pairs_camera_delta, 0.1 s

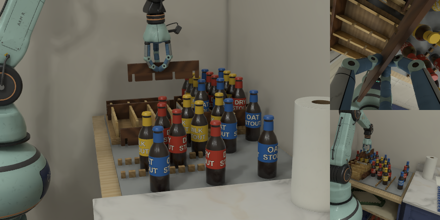R -22 -141 1553, 4 94 34, 12 33 -94, 3, tips 0 -13 146, 6 5 144, -5 5 143. Base. Camera 511, -3 -97 -25

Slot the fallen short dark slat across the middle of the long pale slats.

position x=-35 y=-8 z=+50 rotation rx=-1.6 ry=-2.4 rz=-0.4 grip=-3 thumb thumb_x=+0 thumb_y=+19 thumb_z=-11 index index_x=-12 index_y=-11 index_z=-9 middle middle_x=+14 middle_y=-10 middle_z=-11
